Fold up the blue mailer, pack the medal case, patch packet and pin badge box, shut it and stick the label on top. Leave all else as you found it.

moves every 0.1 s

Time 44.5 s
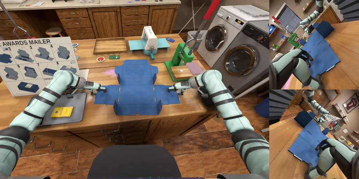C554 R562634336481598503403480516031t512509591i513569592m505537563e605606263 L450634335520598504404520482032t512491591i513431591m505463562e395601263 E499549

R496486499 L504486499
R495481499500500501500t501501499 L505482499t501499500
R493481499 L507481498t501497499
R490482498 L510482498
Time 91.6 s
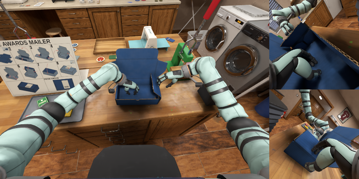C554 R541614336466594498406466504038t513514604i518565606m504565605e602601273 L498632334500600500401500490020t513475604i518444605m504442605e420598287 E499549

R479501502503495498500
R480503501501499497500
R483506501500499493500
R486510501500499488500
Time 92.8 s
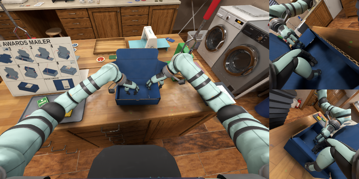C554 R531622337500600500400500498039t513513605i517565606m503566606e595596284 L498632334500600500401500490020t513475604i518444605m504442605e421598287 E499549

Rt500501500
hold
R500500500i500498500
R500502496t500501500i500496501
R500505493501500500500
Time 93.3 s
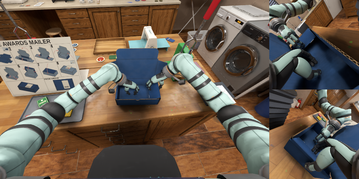C554 R531622336500600500400500498038t513513605i518564605m503566606e595597283 L498632334501600500401501490020t513475603i518444605m504442605e421598287 E499549

R501507495504500500500t500504500i500499500m500498500e501512489
R503508498509500500500t500507499i500497499m500497499
R503508499512500500500t500508499i500496499m500496499
R503507499513500500500i500496499
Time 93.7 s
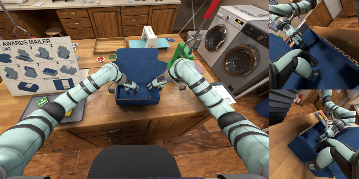C554 R532626335500599512400500498030t513519604i518562605m503563605e596602278 L498632334501600500401501490020t513475603i518444605m504442605e421598287 E499549

R502507499514500500500t500504500i500496500m500497500
R502506500515500500500t500503500i500496500
R502506499517500500500m500498500
R503506499518500500500
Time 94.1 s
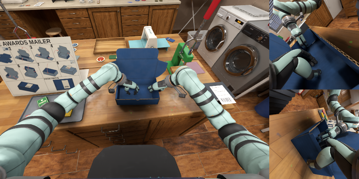C554 R533628335499594534400499498025t513523604i518561605m503560605e597609269 L498632334501600500401501490020t513475603i518443605m504442605e421598287 E499549

R503505499517500500500t500502500e495518473
R502504499517500500500t500502499i499495499e493517473
R502504499517500499500t500503499i499494499m500498500e493516472
R501505499518500499500t501504499i500493499
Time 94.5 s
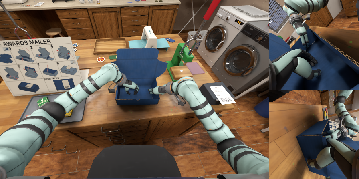C554 R533629336498582557400499497022t513525603i517561605m503560605e595616257 L498632335501600500401501490020t513475603i518443605m504442605e421598287 E499549

R501506499518500500500m500498499
R502506499516500500500t501507498i500490498m500496499
R502508499513500499500t500508498i500490498m500496499
R503511499512500499500t500510497i499490498m500496499
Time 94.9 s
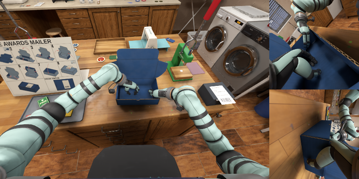C554 R533629336499569572400500498018t515525603i518556605m503556604e593620249 L498632335501600500401501490019t513474603i518443605m504442605e422598287 E499549

R504512499510499500500t500512497i499491498m500497500
Rt500513496i499492498m500497500 L499508500
Rt500514496i500492498m500497500
Rt500516495i500491498m500496499
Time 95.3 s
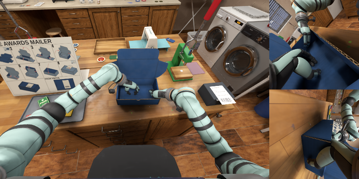C554 R534629336502567574400503500012t514527603i517551604m503552604e592621248 L499632335501600500401501489019t513474603i518442605m504442605e422598287 E499549

Rt501517494i500492497
R503509500502496506500t501518493i500492497m500496499
R504507501496493509500t501520493i500491497
R504504502493492511500t502521492i500490496m500497499
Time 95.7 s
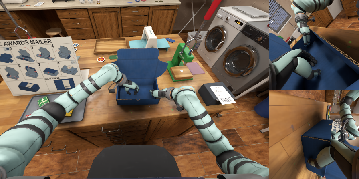C554 R534630336499572569400499499008t512528603i518547603m503548603e594619250 L499632335501600500401501489019t513474603i517442605m504442605e422598287 E499549

R504502503491491510500t503522491i499490496m500497499e513490511
R502500503489491509500t504522491i499490496m500496499
R502499504488492509500t504522491i499489496
R501497504487493509500i500487494m501494498
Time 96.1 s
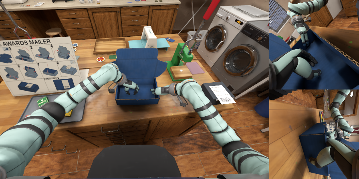C554 R534629335484583554401487491004t511532603i517548604m503549603e599614257 L498632335501600500401501489020t513476604i518444605m504442605e421598287 E499549

R500496504486493508500t504523490i500484493m501493497
R499496503490495505500i499483492m501492497
R499497502t504524489m500491497
hold
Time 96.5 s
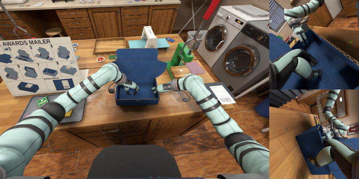C554 R534629336475588541403479488004t513532603i521548604m504548604e601610262 L498632334500600500401500490020t513476604i518444605m504442605e421598287 E499549

hold
R498500500504501499500
R497502499510504496500
R497503498514505494500i497482491m500491495
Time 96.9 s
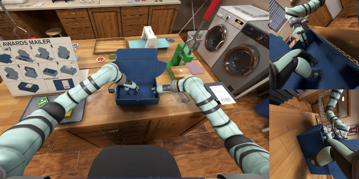C554 R534629336479585548402482489003t513532603i519548604m504549604e600612259 L498632334500600500401500490020t513476604i518444605m504442605e421598287 E499549

R497504499515505494500e490515480
R497505499515505494500e487516479
R497507499515505494500e486515477
R498509499515504494500e485515475
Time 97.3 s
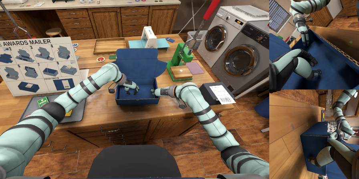C554 R534629336490574566400493494004t513531604i519546604m503547604e596618251 L498632335500600500401500489020t513475604i517444605m504442605e421598287 E499549

R498511499516504493500t504527486i498486493m501494497
R499511500514503495500
R500511500510500498500
Ri493488494
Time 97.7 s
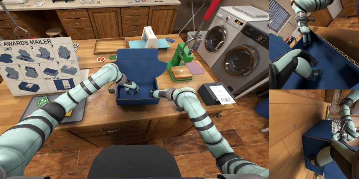C554 R534629336499567574400500499004t513530604i524545604m504547604e592621247 L498632335501600500401501489020t513475603i517443605m504442605e421598287 E499549

hold
Rt502524489
Rt501511496i499495498m500497499
Rt501499500i505499500m500499500
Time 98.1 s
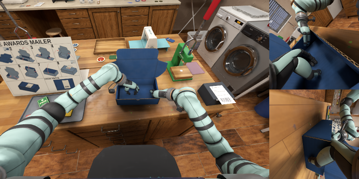C554 R534629336500568573400500499004t512530604i519547604m504547604e592621247 L498632335501600500401501489020t513475603i517443605m504442605e421598287 E499549

Rt501499500i505500500m500501500
Rt501499500i503501500m500502500
Rt501499500i502502500m500503500
Rt501497500i501505500m500505500
